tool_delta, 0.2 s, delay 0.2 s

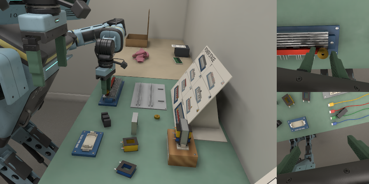R -184 179 463, 0 100 0, -7 0 -100, 110. L -131 460 954, 1 100 0, -32 0 -95, 35. Base. Camera 523, 2 44 90, 100 -5 0

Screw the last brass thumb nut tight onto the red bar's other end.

R500500500 L515502482500500487500
